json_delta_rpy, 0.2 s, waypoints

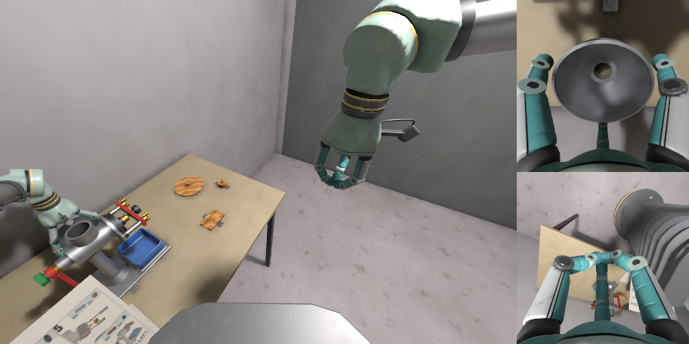R 401 -151 1199, 0 0 -100, -83 56 0, 0, tips 0 -9 144, 6 1 144, -6 1 144. L 485 642 867, 0 -1 -100, -100 -1 0, 142, tips 0 82 147, 71 -41 146, -71 -41 146. Base. Camera 111 3 1469, 76 1 -65, 1 -100 0

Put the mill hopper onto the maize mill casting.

{"right": {"position": {"x": 0.1, "y": 0.3, "z": 0.0}, "rotation": {"roll": 0.2, "pitch": 0.0, "yaw": 0.0}, "thumb": {"thumb_x": 0.0, "thumb_y": 5.2, "thumb_z": -3.1}, "index": {"index_x": -6.3, "index_y": -3.0, "index_z": -4.4}, "middle": {"middle_x": 6.2, "middle_y": -4.1, "middle_z": -4.2}}, "left": {"position": {"x": 0.5, "y": 0.1, "z": -0.1}, "rotation": {"roll": 0.8, "pitch": 0.1, "yaw": 0.0}, "grip": 0.93, "thumb": {"thumb_x": 0.0, "thumb_y": -11.0, "thumb_z": 0.0}, "index": {"index_x": -10.0, "index_y": 6.0, "index_z": 0.0}, "middle": {"middle_x": 10.0, "middle_y": 6.0, "middle_z": 0.0}}, "base": {"forward": -0.1, "left": -0.2, "turn_left": 0.0}}
